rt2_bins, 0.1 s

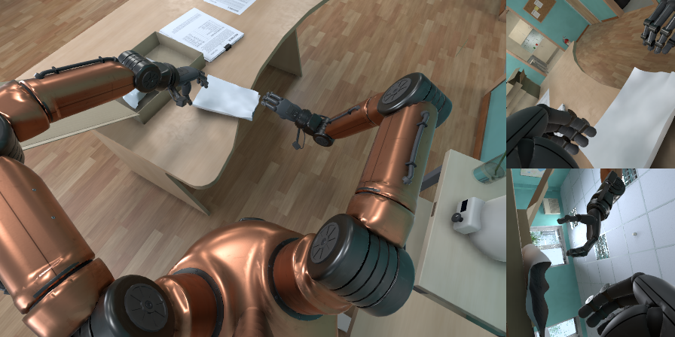R 556 -207 784, 83 40 -39, 7 61 79, 28, tips 13 18 105, 17 58 105, 4 59 105, -10 59 102. L 590 11 860, 10 -10 -99, -66 74 -14, 60, tips 12 -3 104, 18 -76 105, 3 -75 105, -11 -76 102. Camera 41 -16 1402, 43 -12 -90, -26 -97 0

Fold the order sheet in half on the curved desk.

0 133 129 128 122 115 126 205 129 135 126 128 123 127 128 126 127 128 128 128 128 128 128 128 128 128 66 128 128 128 128 128 128 128 128 128 128 128 128
